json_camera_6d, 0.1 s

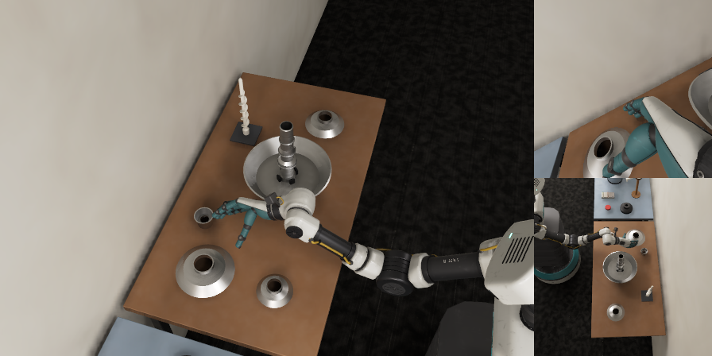R -108 140 1494, -67 73 17, -56 -64 52, 96, tips 15 -12 123, 21 106 124, 4 106 125, -13 107 122, -28 104 102. Base. Camera 1397, -4 -61 -79
{"arm": {"position": [-0.108, 0.140, 1.494], "rotation": [-0.486, -0.251, -0.837, -0.565, -0.641, 0.520], "gripper": 0.096, "thumb": [0.015, -0.012, 0.123], "index": [0.021, 0.106, 0.124], "middle": [0.004, 0.106, 0.125], "ring": [-0.013, 0.107, 0.122], "little": [-0.028, 0.104, 0.102]}, "base": [0.000, 0.000, 0.000]}

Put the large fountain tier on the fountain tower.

{"arm": {"position": [-0.119, 0.171, 1.514], "rotation": [-0.484, -0.263, -0.835, -0.554, -0.646, 0.525], "gripper": 0.096, "thumb": [0.015, -0.012, 0.123], "index": [0.021, 0.106, 0.125], "middle": [0.004, 0.106, 0.125], "ring": [-0.013, 0.107, 0.122], "little": [-0.028, 0.104, 0.102]}, "base": [0.000, 0.000, 0.000]}
